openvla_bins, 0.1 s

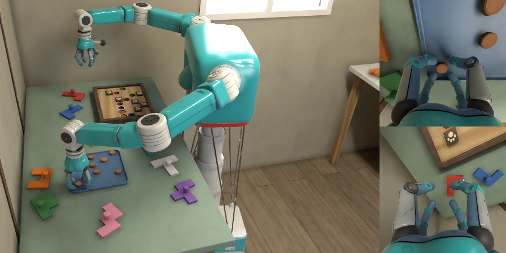R -491 -307 1901, -5 83 55, -79 31 -54, 43, tips 0 -28 123, 28 0 123, 0 28 123, -28 0 123. L -397 199 1421, -6 84 54, 45 -46 77, 37, tips 0 25 123, 24 0 123, 0 -26 124, -24 0 123. Base. Camera 993, 6 -83 -55

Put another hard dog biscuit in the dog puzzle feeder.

128 128 128 128 128 128 88 128 128 128 128 128 128 128 128 128 128 128 128 128 128 128 128 128 128 80 128 128 128 128 128 128 128 131 127 128 128 128 128 128 128
